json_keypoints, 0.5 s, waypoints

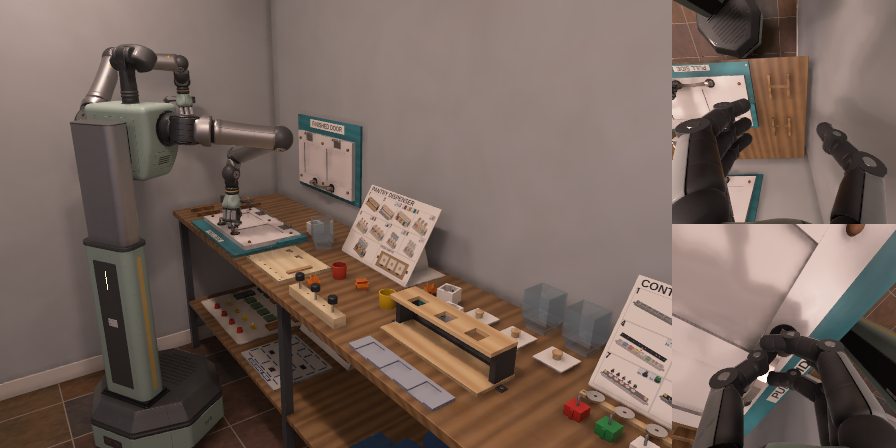R 321 -239 890, 0 1 -100, -100 -8 0, 15, tips 0 -17 145, 23 -13 126, 0 16 148, -23 -13 126. L 578 192 1271, -1 0 -100, 63 77 -1, 76, tips 0 48 145, 23 -46 147, 0 -46 146, -23 -46 147. Base. Camera -1443 -1523 1619, 86 39 -32, 41 -91 0
{"right": {"points": [320.7, -240.8, 1010.1, 338.9, -238.2, 890.2, 303.5, -240.8, 890.0], "thumb": [0.0, -16.9, 145.4], "index": [23.0, -13.3, 126.1], "middle": [0.0, 16.3, 147.7], "ring": [-23.0, -13.1, 126.1]}, "left": {"points": [579.6, 191.9, 1391.4, 608.4, 228.8, 1270.9, 547.6, 154.5, 1271.9], "thumb": [0.0, 48.0, 144.5], "index": [23.0, -45.8, 146.7], "middle": [0.0, -45.7, 146.3], "ring": [-23.0, -45.9, 146.9]}, "base": [0.0, 0.0, 0.000]}

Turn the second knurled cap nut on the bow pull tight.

{"right": {"points": [319.7, -241.9, 1010.5, 325.9, -249.7, 890.5, 314.5, -232.3, 890.6], "thumb": [0.0, -5.8, 141.0], "index": [23.0, -13.2, 126.0], "middle": [0.0, 2.9, 142.9], "ring": [-23.0, -13.2, 125.8]}, "left": {"points": [579.6, 191.1, 1391.7, 608.5, 228.3, 1271.2, 547.4, 153.6, 1272.1], "thumb": [0.0, 48.1, 144.4], "index": [23.0, -46.2, 146.7], "middle": [0.0, -46.1, 146.3], "ring": [-23.0, -46.2, 146.9]}, "base": [-0.1, 0.0, 0.000]}
